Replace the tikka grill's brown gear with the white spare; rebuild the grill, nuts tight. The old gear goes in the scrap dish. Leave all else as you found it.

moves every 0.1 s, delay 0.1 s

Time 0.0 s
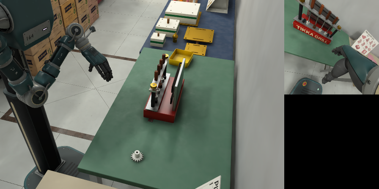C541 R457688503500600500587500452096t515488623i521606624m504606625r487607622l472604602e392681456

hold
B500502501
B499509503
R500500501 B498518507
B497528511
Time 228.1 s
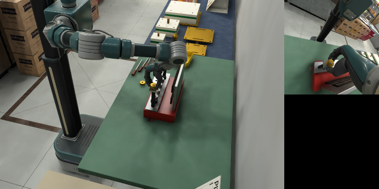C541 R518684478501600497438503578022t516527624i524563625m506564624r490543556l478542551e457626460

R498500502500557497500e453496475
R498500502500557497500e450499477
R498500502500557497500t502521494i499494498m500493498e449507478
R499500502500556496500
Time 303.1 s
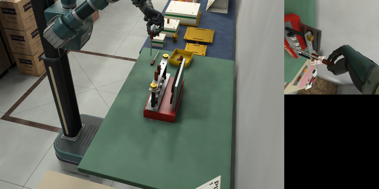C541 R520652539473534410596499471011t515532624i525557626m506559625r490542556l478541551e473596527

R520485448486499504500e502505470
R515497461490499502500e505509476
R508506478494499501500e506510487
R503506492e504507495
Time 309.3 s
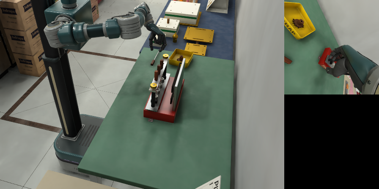C541 R526695571489590459595497469032t515523625i524571626m506570625r490541566l479540559e491637518

R492545530528499492500e498561481
R493543528526499492500e495556485
R494533522520500493500e494539490
R495523516514500496500e495526493
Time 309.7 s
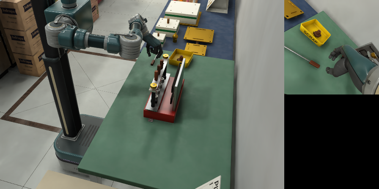C541 R523716586501600501595499469032t515523625i524571626m506570625r490540566l478539560e490663511

R498511508507500498500e497512495
Re499504499
hold
hold
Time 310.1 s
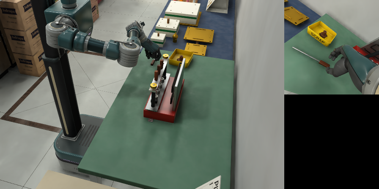C541 R523721590504599510595499469032t515523625i524571626m506570625r490540566l478539560e489666510

R499510502t500506500i500494500m500495500
R499520504500501500500e496520503
R499523504t500506500i500493500m500495500e493530503
R500518503t500505500i500493500m500495500e492529501
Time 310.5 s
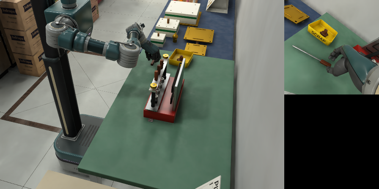C541 R523725590504599510595499468024t515527625i524566626m506567625r490540566l478539560e489669511

R499510501t500505500i500493500m500495500e495517501
Rt500505500i500493500m500495500
R499501500i500497499m500495500
Rt500500499m500495500
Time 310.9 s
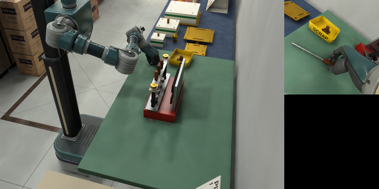C541 R523729591504599510595499468013t515532625i524559627m506560625r490540566l478539560e487677511

R499499500499500500500t500504499i499496499m499500500
R498492498495500502500t501509497i499494498m500499499r500500499l501500499
R498482496490500504500t501514496i499493498m500498498r500500497l501500497
R498471493483500506500t502515496i499492498m500495498
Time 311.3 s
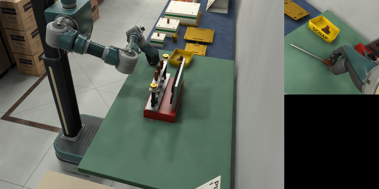C541 R523728590503600507595499468012t515532625i524558626m506560625r490540566l478539560e487676512

R496465489477500507500r500500497l501500497
R494462486474500509500t502513497r500500497l501501497
R494460484473500509500r500500497
R493457481473500509500
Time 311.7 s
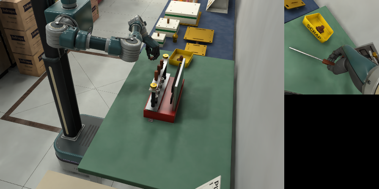C541 R521713583491596473595500468010t515533625i525558626m506560625r490540562l479539555e492659523

R492454478474500509500t502513496i498492497r500501497l500500498
R492451474476500508500e493416518
R492449470479500507500e486420512
R493451465481500506500r500501498l500501498e482433504
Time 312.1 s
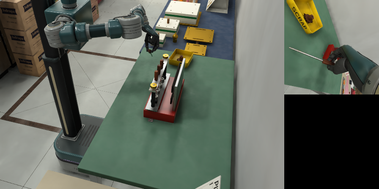C541 R518696574482581444595499468010t515533625i524558626m506560625r490540559l479540553e491636529

R495453461482500506500e480444498
R499454460482500506500e479452496
R503454461482499506500t503513496m499494497r500501499l500501499e479458496
R507455461482499506500e479465495
